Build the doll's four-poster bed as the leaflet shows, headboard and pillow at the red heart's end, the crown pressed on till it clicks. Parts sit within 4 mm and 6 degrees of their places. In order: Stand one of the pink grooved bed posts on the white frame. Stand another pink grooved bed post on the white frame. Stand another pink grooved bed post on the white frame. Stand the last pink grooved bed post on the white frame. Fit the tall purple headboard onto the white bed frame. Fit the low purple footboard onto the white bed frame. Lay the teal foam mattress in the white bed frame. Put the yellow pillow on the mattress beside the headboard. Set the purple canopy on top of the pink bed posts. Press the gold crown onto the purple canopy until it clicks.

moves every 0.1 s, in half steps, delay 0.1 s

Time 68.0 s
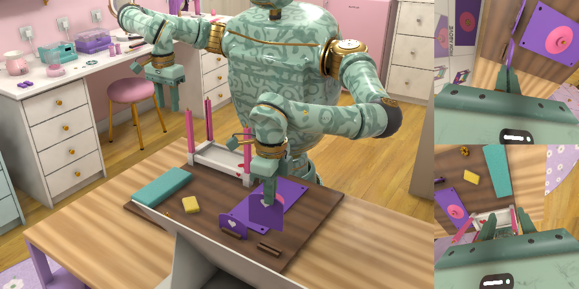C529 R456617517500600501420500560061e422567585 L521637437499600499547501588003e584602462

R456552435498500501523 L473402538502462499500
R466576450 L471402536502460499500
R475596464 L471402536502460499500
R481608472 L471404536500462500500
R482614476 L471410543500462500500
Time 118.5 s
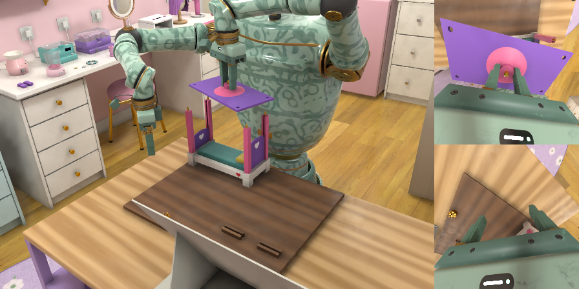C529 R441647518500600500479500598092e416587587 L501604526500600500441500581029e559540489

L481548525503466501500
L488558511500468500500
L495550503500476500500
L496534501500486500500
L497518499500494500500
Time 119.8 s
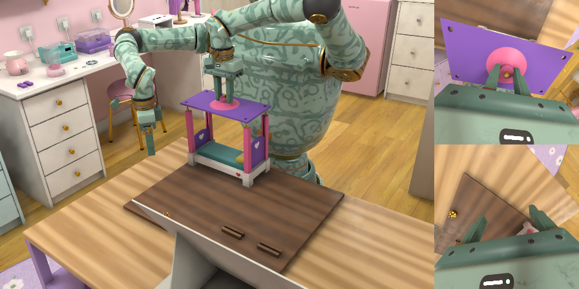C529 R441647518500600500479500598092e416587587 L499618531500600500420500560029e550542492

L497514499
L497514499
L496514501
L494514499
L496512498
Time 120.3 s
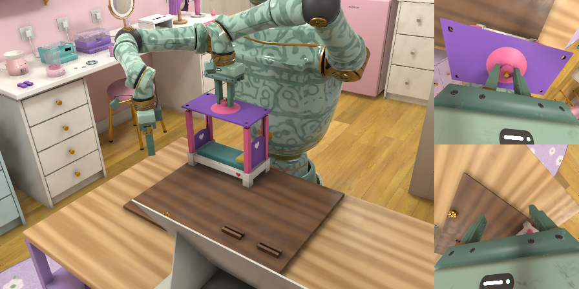C529 R441647518500600500479500598092e416587587 L499621531500600501420499560029e550544491

L497512499
L496512501
L496512501
L494512499500500500500
L496502501500500500500
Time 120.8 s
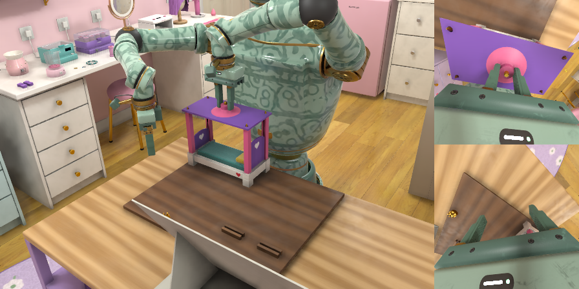C529 R441647518500600500479500598092e416587587 L499623531501600501420500560029e549545491

hold
L494502499
hold
hold
hold
hold
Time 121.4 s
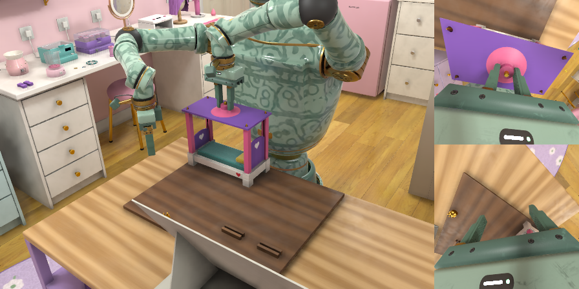C529 R441647518500600500479500598092e416587587 L499623531500600501420500560029e549545491

L494502499501500502521
L496500498
L497496499
L496480501
L492462498
L482446495
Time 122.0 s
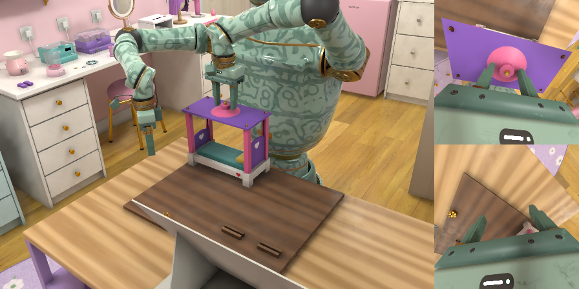C529 R441647518500600500479500598092e416587587 L499621531500600501420499561050e550544491

L469440490e525488495
L453440484e510500493
L442446479499500498500e502500499
L449460481
L463476489
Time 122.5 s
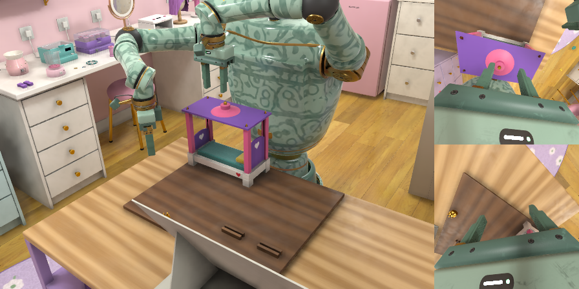C529 R441647518500600500479500598092e416587587 L491606528500600501420499561050e549543493

L479490495
hold
hold
hold
R497504499 L494504499
R497516499e503500486 L493514497e524506482
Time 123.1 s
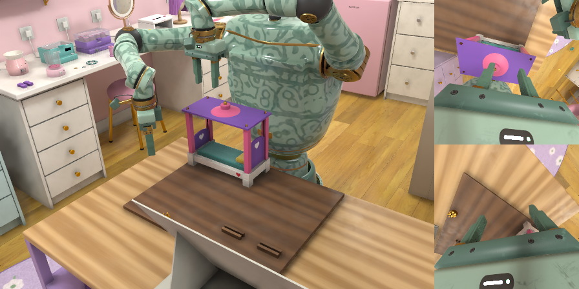C529 R441647518500600500479500598092e416587587 L487602527500600501421499561050e546543495

R496534498e498514482 L493532497e520522477
R496550498502500499500e494528480 L492546496e517536472
R495552496e492532481 L493550497e517538472
R497548499e490532482 L497546499e518534473
R498534501e493524486 L498534501e521524478
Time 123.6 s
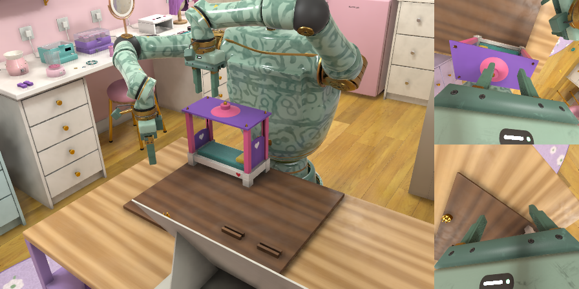C529 R441656517501600501479499598092e414593586 L486611526500600501421500561050e545550492

L498516504e524508486
R497502499498500501500
hold
hold
hold
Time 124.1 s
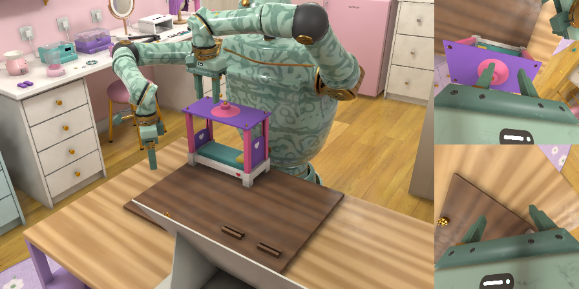C529 R441659518500600500479500598092e413597586 L487614527500600500421499561050e545554491

R501508487502496499500 L503504486e530506470
R505508472502490499460 L514504474e541514453
R512510446500480500460 L531506450e562514441
R518512423499470498470 L542506430e584510438
R522516411499466498500 L553508418e598512438
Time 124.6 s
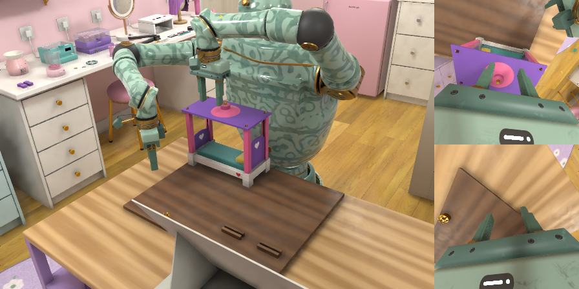C529 R443660512500600501471499596052e415597580 L490615521500600501421499561050e548557485

R523518405500464500500 L557508413e604520439
R524516404500464500500 L557508413499498498500
R524516404498462501500 L557508413
R523516405498462501500 L557508416499500498500
R521516406498464501500 L553508421
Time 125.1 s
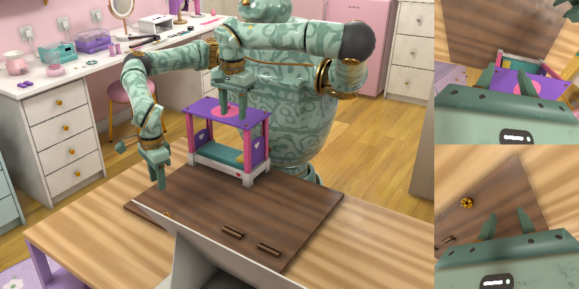C529 R449664488501600501442499582044e429599557 L506616499499600501420499560050e569562472

R519514414500468500500 L543506435
R517514428500472500500 L530504451
R511510449498480501500 L514504471
R505508468498488501500 L504504488
R499506484 L498502497
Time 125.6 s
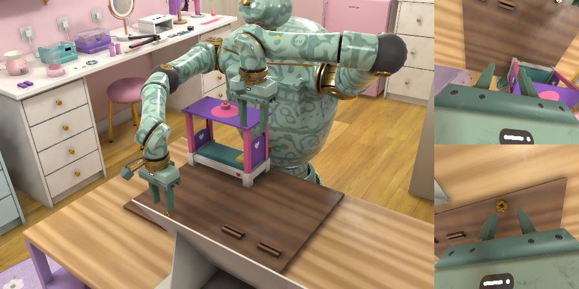C529 R455666468500600502423499563044e451605540 L517617484499600501420499560050e583567468

L496502498499500498500
hold
hold
R497508499
R497514499
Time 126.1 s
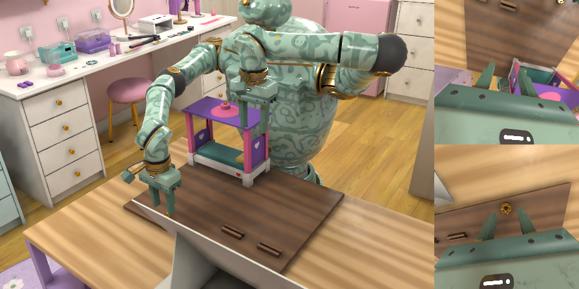C529 R455666466500600501421499562044e455606538 L517617484500600500420500560050e583567468

R496524498
R496532498
R499538498497500499500
R496538498
R496530498
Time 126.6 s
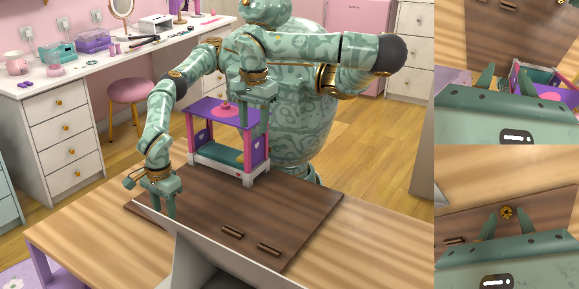C529 R455672465500600500421500562044e455609538 L517617484500600500420500560050e583567468

R498520497
R499512498
hold
hold
R497504499500500500460
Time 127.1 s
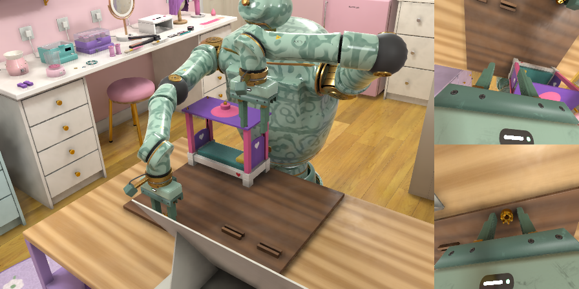C529 R455676465500600500421500562044e456612537 L517617484500600500420500560050e583567468

R497504499500500500460
R497504499500500500473
hold
R497502499
hold
hold
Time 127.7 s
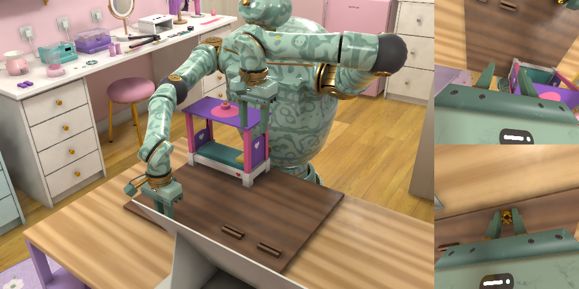C529 R455676465500600500421500562023e456612538 L517617484500600500420500560050e583567468

hold
R497496499 L506502491
R497486499 L518500483
R503470501 L533500473
R512458507502502499500 L538502467
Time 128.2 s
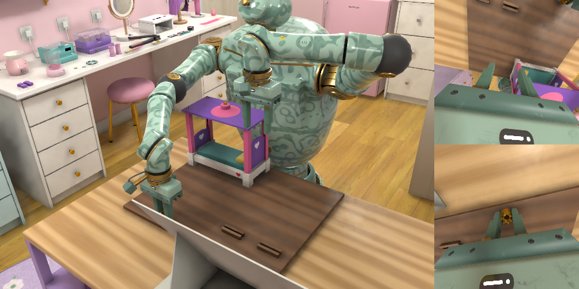C529 R455674465500600500421500562023e455610538 L520617482500600500420500560050e585567468

R528450527502508499500 L528502477
R545448549499516498500 L508502490
R551440565499518498500
R550432570501520497500
R551428569503520498500
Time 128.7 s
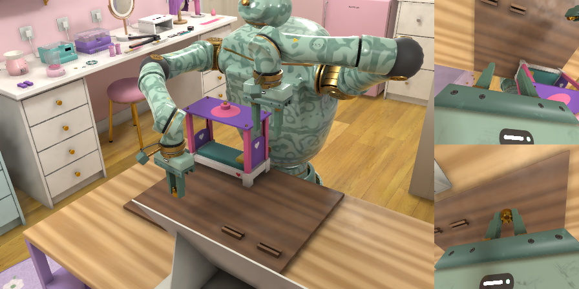C529 R465659476499600499428500570023e443598545 L525617478500600500420500561050e591569467

R550428570503520498500
R550428570503520498500
R548428571501520497500e498452518
R550428570501518497500e503456515
R549428568503518498500e511452512
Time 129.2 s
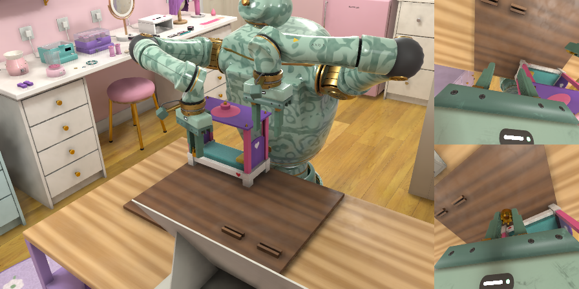C529 R479639495500600499442501582023e435585555 L525617478500600500420500560050e591569467

R549428568503520498500e516452509
R550428570502520499500
R548428571502520499500
R548430571503520498500
R540450577503520498500
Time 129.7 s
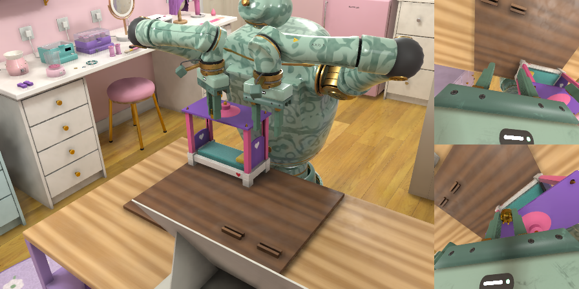C529 R492619513500600499458501591023e434574562 L525617478500600500420500560050e591569467

R532476582502518499500
R520498576501516497500
R509512559501512497500
R501514533
R498508511502502499500
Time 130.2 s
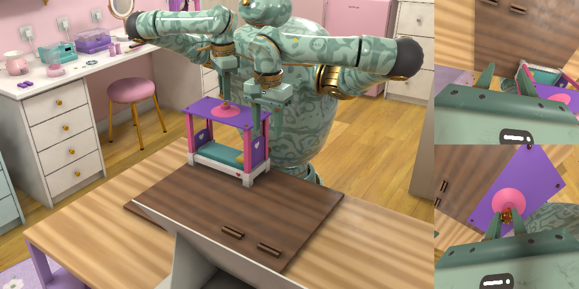C529 R499616531500600499471501596023e432571567 L525617478500600500420500560050e591569467

hold
R497502499
hold
hold
R496506498
R494510499
